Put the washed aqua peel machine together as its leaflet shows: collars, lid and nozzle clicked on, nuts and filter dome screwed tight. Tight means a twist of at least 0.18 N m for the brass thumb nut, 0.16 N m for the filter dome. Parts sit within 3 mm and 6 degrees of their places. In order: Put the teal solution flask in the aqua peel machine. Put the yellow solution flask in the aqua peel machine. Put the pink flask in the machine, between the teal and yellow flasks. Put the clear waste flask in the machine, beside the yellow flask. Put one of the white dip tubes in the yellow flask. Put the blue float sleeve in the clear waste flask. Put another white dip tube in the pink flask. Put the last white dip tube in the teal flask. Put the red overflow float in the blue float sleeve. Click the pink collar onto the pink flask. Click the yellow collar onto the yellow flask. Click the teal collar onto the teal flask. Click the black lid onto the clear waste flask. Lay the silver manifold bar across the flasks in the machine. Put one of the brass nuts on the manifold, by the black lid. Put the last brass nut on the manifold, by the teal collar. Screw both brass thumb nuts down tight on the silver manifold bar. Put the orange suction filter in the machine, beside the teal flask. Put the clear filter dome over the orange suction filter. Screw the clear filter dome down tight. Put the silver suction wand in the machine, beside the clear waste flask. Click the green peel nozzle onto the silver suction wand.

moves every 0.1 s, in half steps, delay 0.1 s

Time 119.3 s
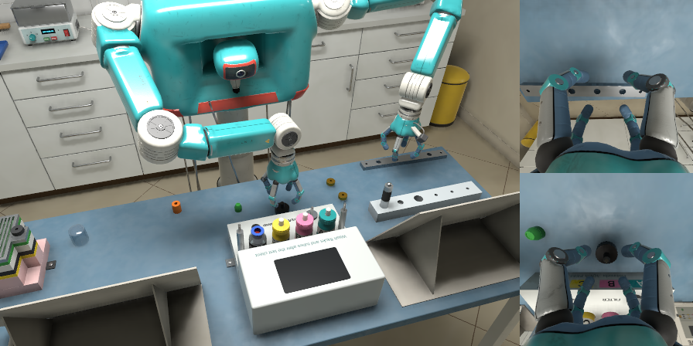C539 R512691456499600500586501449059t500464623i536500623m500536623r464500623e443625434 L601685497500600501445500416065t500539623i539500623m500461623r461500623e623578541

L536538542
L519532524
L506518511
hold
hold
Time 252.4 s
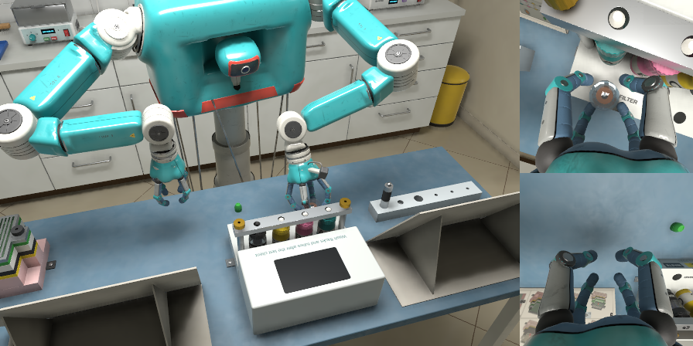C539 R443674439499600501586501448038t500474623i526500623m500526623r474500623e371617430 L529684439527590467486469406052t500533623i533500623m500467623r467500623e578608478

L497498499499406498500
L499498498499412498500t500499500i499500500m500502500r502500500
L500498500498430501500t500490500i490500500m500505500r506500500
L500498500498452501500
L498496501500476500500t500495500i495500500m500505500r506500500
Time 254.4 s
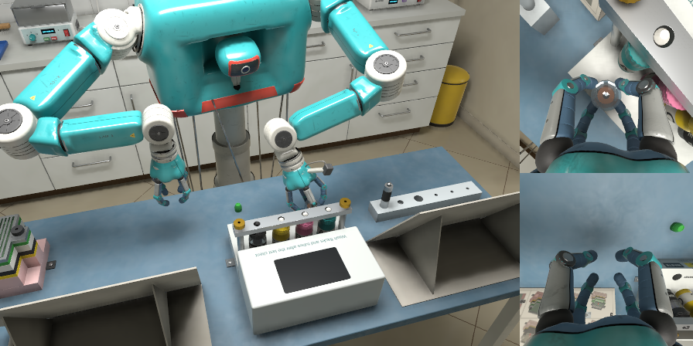C539 R443674439499600501586501448038t500474623i526500623m500526623r474500623e371617430 L530684439537590478519469407036t500525623i525500623m500476622r476500622e573612477

L498494501499514498500t500477488i469501482m501528485r528501484
Lt500483492i476501488m501521491r522501490
Lt500480490i473501486m501524488r525501487
L497494499499500498500t500477488i469501482m501528485r528501484
L498496501499516498500i468501481m501529484r529501483
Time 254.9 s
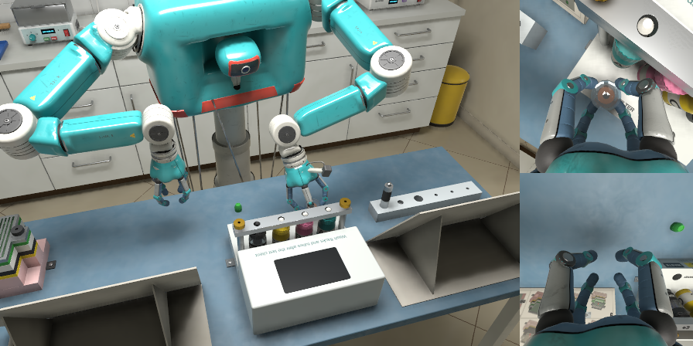C539 R443674439499600501586501448038t500474623i526500623m500526623r474500623e371617430 L530684439533590472504469405036t500525623i525500623m500476622r476500623e576611478

L498496501499536498500i468501481m501528484r529501483
L500494500499546498500i468501482m501528485r529501484
L500494500499550498500i468501482m501528485r529501484
L500494500497536499500i468501482m501529485r529501484
Li468501482m502529485r529501484
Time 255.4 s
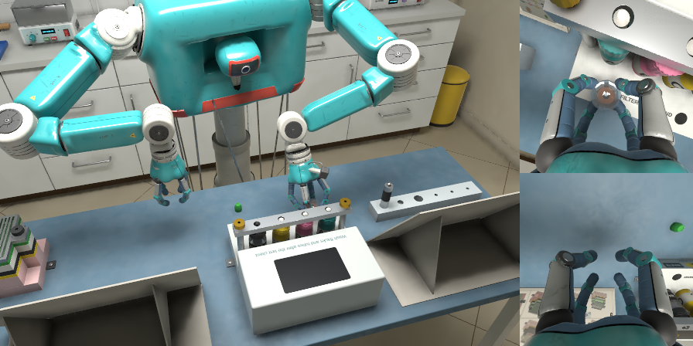C539 R443674439499600501586501448038t500474623i526500623m500526623r474500623e371617430 L530684439524590465479470407036t500524623i525500623m500476622r476500622e581607479

L497494499i468501482m502528485r529501484
L497494499499500498500i468501482m502528485r529501484
Li468501482m502528485r529501484
Li468501482m502528485r529501484
L497494499497516499500i468501482m502528485r529501484
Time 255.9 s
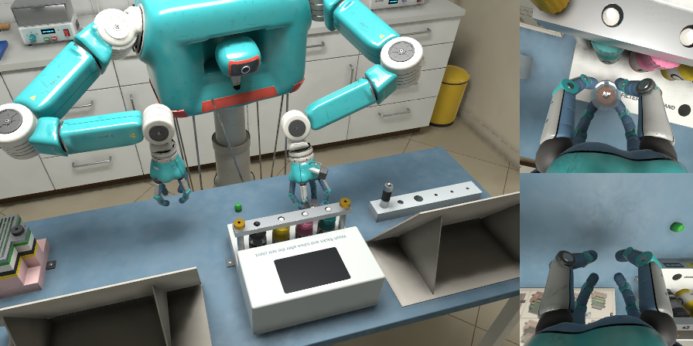C539 R443674439499600501586501448038t500474623i526500623m500526623r474500623e371617430 L530684439520591463468470410036t500524623i525500623m500476622r476500622e582606480

L500494500497536499500i468501482m502528485r529501484
L500494500497548499500i468501481m502529484r529501484e522472509
L500494500497550499500i468501481m502528484r529501484
L500494500497536499500i468501481m502528484r529501484
Li468501481m502528484r529501484
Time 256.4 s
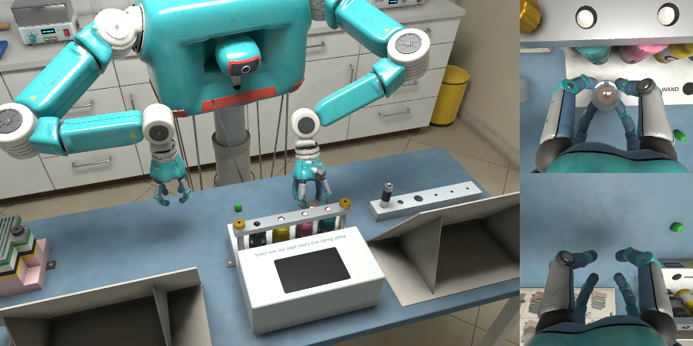C539 R443674439499600501586501448038t500474623i526500623m500526623r474500623e371617430 L530684439509590458445470422036t500524623i525500623m500476622r476500622e587602482

Lt500477487i468501481m502528484r529501484
Li468501481m502528484r529501484
Li468501481m502528484r529501484
L499494498497516499500i468501481m502528485r529501484
L500494500497536499500i468501481m502528485r529501484
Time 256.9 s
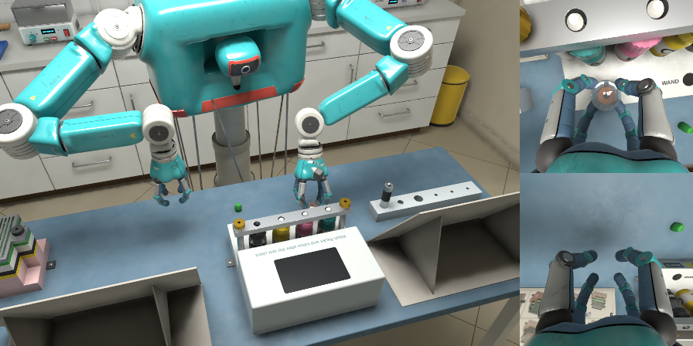C539 R443674439499600501586501448038t500474623i526500623m500526623r474500623e371617430 L530684439504590458437470429036t500524623i525500623m500476622r476500622e587601482

L502494499497546499500i468501481m503529485r529501484
L502494499497550499500i468501481m503528485r529501484
L500494500497536499500i468501481m503528485r529501484e509476504
Li468501481m503528485r529501484
L499494498498502501500i468501481m503528485r529501484
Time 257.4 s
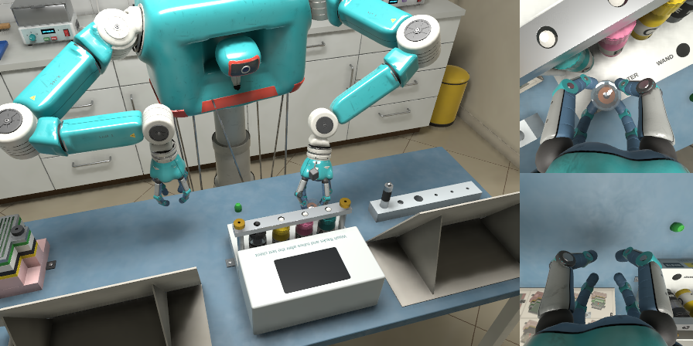C539 R443674439499600501586501448038t500474623i526500623m500526623r474500623e371617430 L530684439489590459415470457036t500524623i525500623m500476622r476500622e591595484

Li468501481m503529485r529501484
Li468501481m503528485r529501484
Li468501481m503528485r529501484
L500494500497516499500i468501481m503528485r529501484
L500494500497536499500i468501481m503528485r529501484
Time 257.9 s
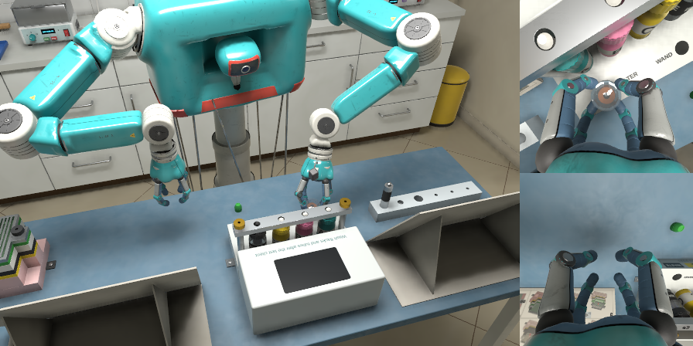C539 R443674439499600501586501448038t500474623i526500623m500526623r474500623e371617430 L530684439488591459414470459035t500524623i525500623m500476622r476500622e591594484

L502494499498546501500i468501481m503528485r529501484
L502494499498548501500i468501481m503528485r529501484e494458492
L500494500497536499500i468501481m503528485r529501484
L500494500i468501481m503528485r529501484
Li468501481m503529485r529501484
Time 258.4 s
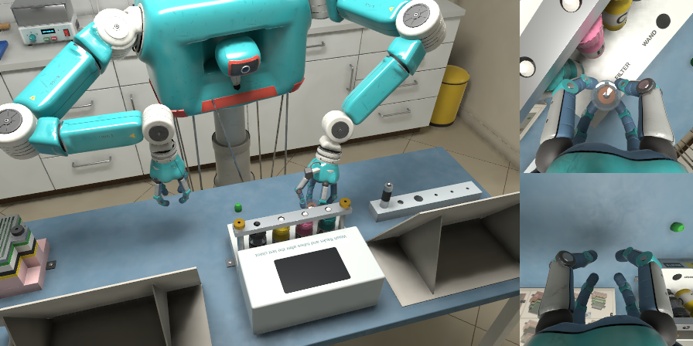C539 R443674439499600501586501448038t500474623i526500623m500526623r474500623e371617430 L530684439474591467405470492036t500524623i525500623m500475622r476500623e590586483

Li468501481m503529485r529501484
Li468501481m503528485r529501484
L500494500498516501500i468501481m503528485r529501484
L501494502498538501500i468501481m503528485r529501484
L500494500498550501500i468501481m503528485r529501484e442434467
L498494501498550501500i468501481m503528485r529501485
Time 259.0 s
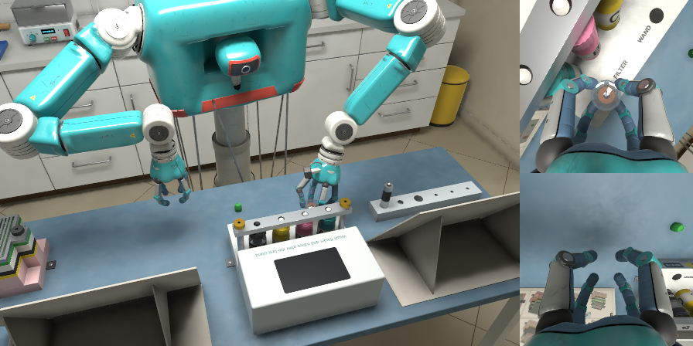C539 R443674439499600501586501448038t500474623i526500623m500526623r474500623e371617430 L530684439470591470405470504036t500524623i525500623m500475622r476500623e587581481

L500492500496536502500i468501481m503528485r529501485
Li468501481m503528485r529501484
Li468501481m503528485r530501484
Li468501481m503528485r530501483
Lt500479489i471501483m502525487r527501485
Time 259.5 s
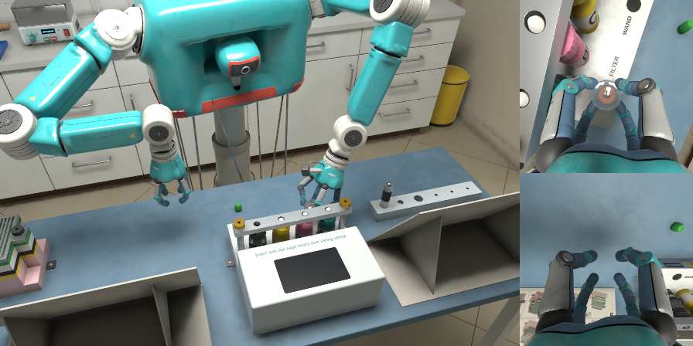C539 R443674439499600501586501448038t500474623i526500623m500526623r474500623e371617430 L531684439463590478409469526036t500525623i525500623m500476622r475500623e572570474

L498492501498506501500t500490496i486501494m502512495r513501495
Lt500501500i500500501m500500501r500500501
Lt500501500i502500500m500498500r499500500
Lt500502500i503500500m500497500r498500500
Lt500504499i504500499m500497499r498500499
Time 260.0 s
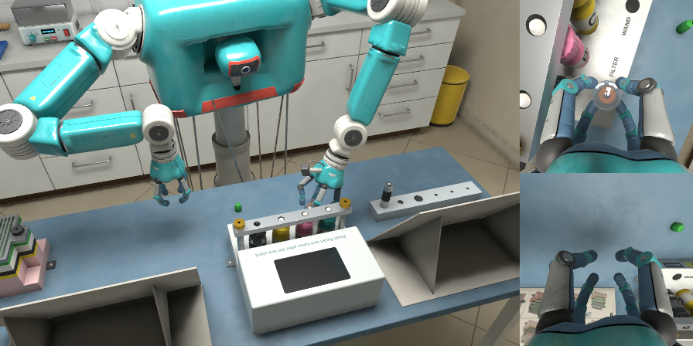C539 R443674439499600501586501448038t500474623i526500623m500526623r474500623e371617430 L530684439463590479409469528040t500526623i526500624m500473623r473500624e570569473

Lt500505500i506500500m500495500r495500499
Lt500504500m500495500
Lm500497501
hold
Lt500501500
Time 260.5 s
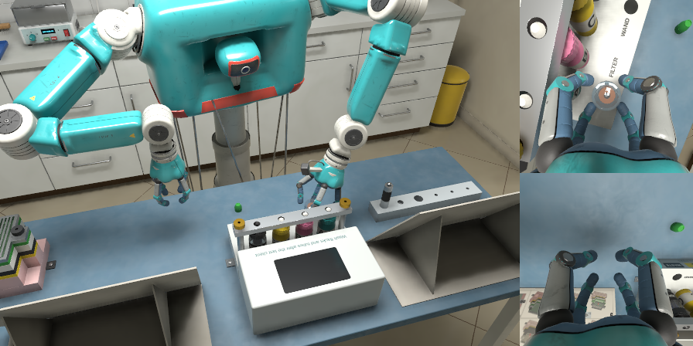C539 R443674439499600501586501448038t500474623i526500623m500526623r474500623e371617430 L530684439462590478409469529051t500532623i532500623m500468623r467500623e571569474

L499492503500498500500
L499484503500494500500
L499474503500486500500
L499464503500476500500e564508532
L499460503500470500500e572516539
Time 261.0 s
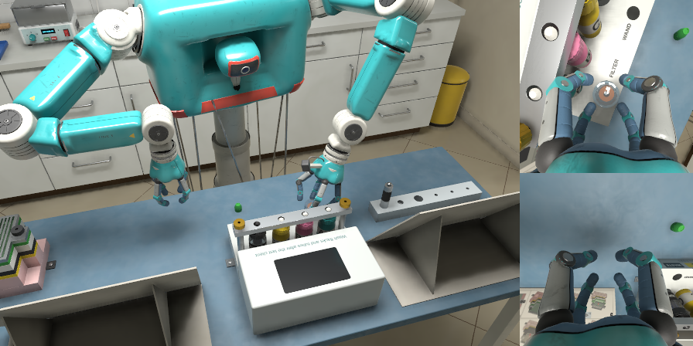C539 R443674439499600501586501448038t500474623i526500623m500526623r474500623e371617430 L530680439464590476407469522052t500533623i533500623m500468623r467500623e575568476

L499458503500466500500e562518537
L499456503502470499500
L501456502505476497500t500498500i498500500m500502500r501500500
L509454504510476497500t500495500i495500500m500505500r505500500
L524450508512472498500t500495500i495500500m500505500
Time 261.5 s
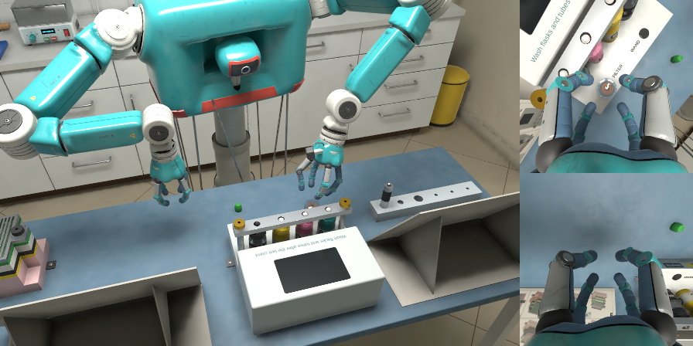C539 R443674439499600501586501448038t500474623i526500623m500526623r474500623e371617430 L531668439473591470405470495050t500532623i532500623m500468623r467500623e587568484

L542460512514470497500t500496500i496500500m500504500r505500500e501452520
L557478515516468496500t500495499i492500498m500508498r507500498e509466522
L565490516516468496500t500499500i499500500m500501500r501500500e516480523
L565498516514468497500r500500501
L565500516513466495500r499500501
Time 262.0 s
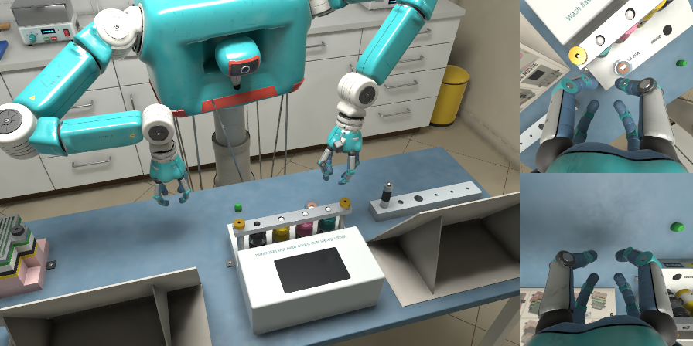C539 R443674439499600501586501448038t500474623i526500623m500526623r474500623e371617430 L545662443484596477410476463037t500526623i525500623m500475623r474500622e589558489

L566502518515466494500e532512526
L565504516516468496500e534518527
L567506517516468496500
L566506515515468494500
L565506516515466494500
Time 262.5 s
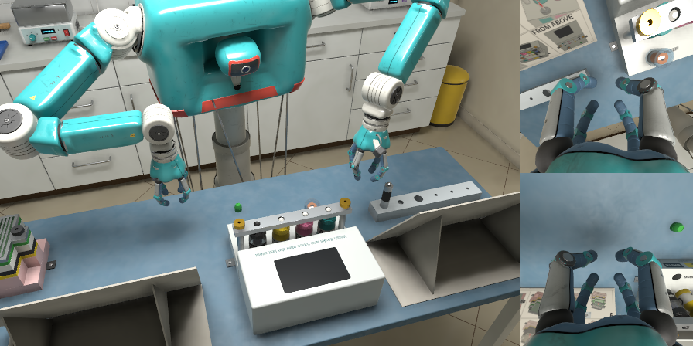C539 R443674439499600501586501448038t500474623i526500623m500526623r474500623e371617430 L564664447494599488426487434040t500526623i527500623m500473623r473500623e597560496

L565508516514466497500
L563514517514468497500e523526518
L549520513512474496500e519532510
L531524508507484496500
L513516504504492498500
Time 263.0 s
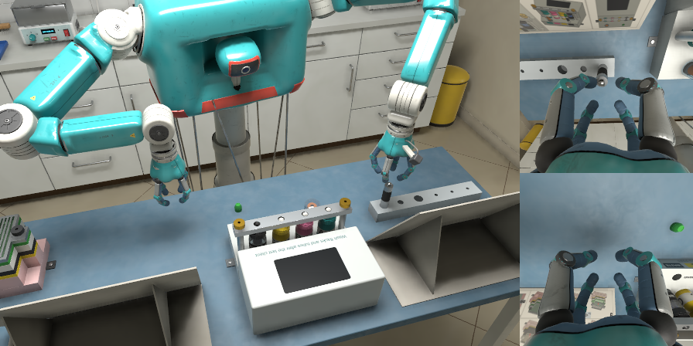C539 R443674439499600501586501448038t500474623i526500623m500526623r474500623e371617430 L580668451499600499447499415040t500526623i527500623m500473623r473500623e602565500

hold
L500498500
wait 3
L499498503
L499500503
hold
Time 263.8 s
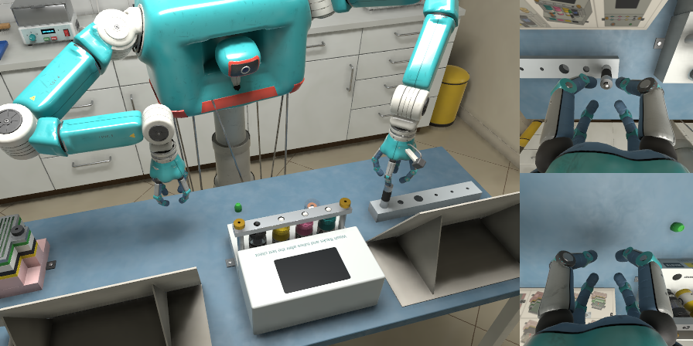C539 R443674439499600501586501448038t500474623i526500623m500526623r474500623e371617430 L581670452500600500449500414040t500526623i527500623m500473623r473500623e602567500

hold
L498508501
L496520502
L496530502
L498534501
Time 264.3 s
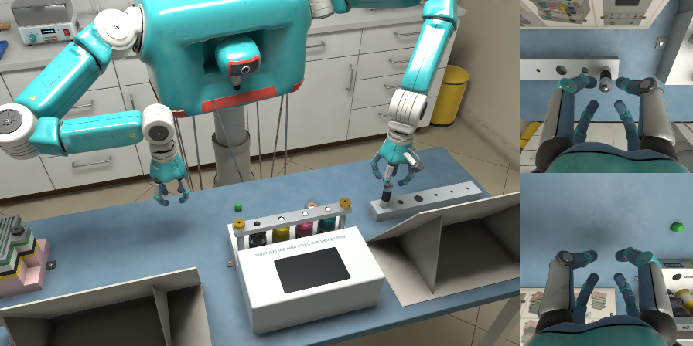C539 R443674439499600501586501448038t500474623i526500623m500526623r474500623e371617430 L580674452500600500449500414040t500526623i527500623m500473623r473500623e602569499

L498528501
L501518502
L501508502
hold
hold
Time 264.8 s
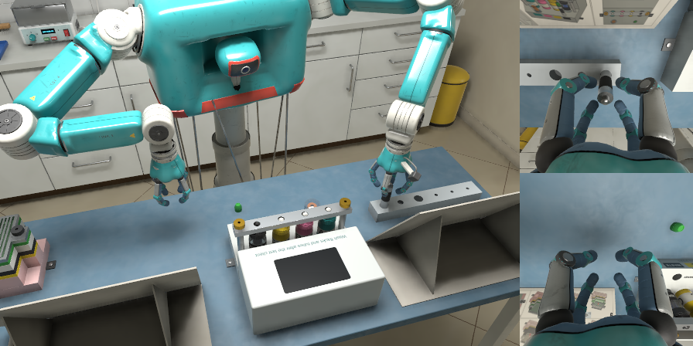C539 R443674439499600501586501448038t500474623i526500623m500526623r474500623e371617430 L580680452500600500449500414040t500526623i527500623m500473623r473500623e601573496

Lt500496500i496500500m500504500r504500500
Lt500489500i489500500m500511500r511500500
Lt500492497i487500496m500512496r512500496
Lt500498500i497500500m500503500r503500500
Lt500497499i495500498m500504498r505500498
Lt500485493i480500489m500520489r520500489
Lt500474483i466500474m500534474r534500474
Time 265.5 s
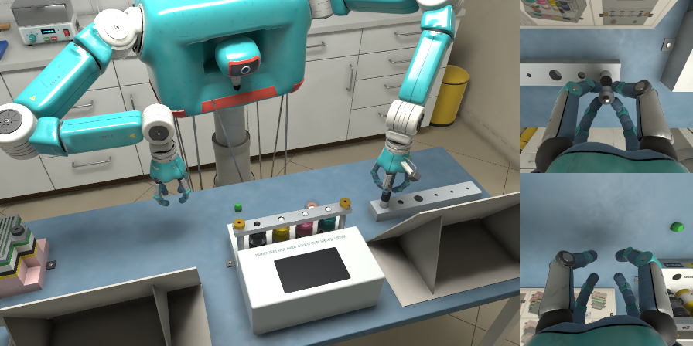C539 R443674439499600501586501448038t500474623i526500623m500526623r474500623e371617430 L580680452500600500449500414023t500518622i517500622m500482622r482500622e601573496

Lt500472479i463500467m500537468r537500467
L499494503i464500468r536500468
L499480503t500474480m500535469r536500469
L498462501
L498446501
